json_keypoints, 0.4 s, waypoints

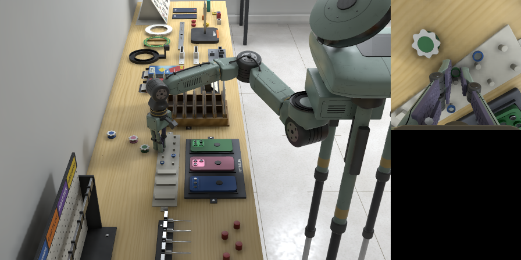R 733 -175 23, 0 0 -100, -64 -77 0, 14. Base. Camera 591 1365 1120, 0 -83 -55, -100 0 -1
{"arm": {"points": [732.4, -174.9, 143.2, 743.7, -162.1, 23.2, 721.9, -188.2, 23.2]}, "base": [0.0, 0.0, 0.000]}

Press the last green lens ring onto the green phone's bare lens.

{"arm": {"points": [717.5, -177.8, 174.8, 727.3, -167.0, 54.8, 708.5, -189.4, 54.8]}, "base": [0.0, -0.2, 0.000]}
